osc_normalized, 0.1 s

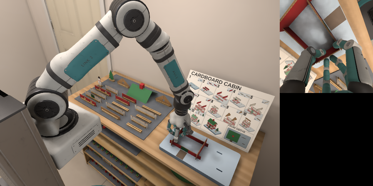R 470 -310 861, 3 -1 -100, 9 100 -1, 18, tips 0 -16 146, 41 -13 147, 10 14 145, -10 14 146, -41 -13 147. Base. Camera -161 -499 1577, 67 45 -59, 55 -84 -1

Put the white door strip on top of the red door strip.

[0.000, 0.000, 0.000, 0.000, 0.000, 0.000, 0.75, 0.000, 0.000, 0.000, 0.000, 0.000, 0.000, 0.000, 0.000, 0.000, 0.000, 0.000, 0.000, 0.000, 0.000, 0.000, 0.000, 0.000, 0.000]
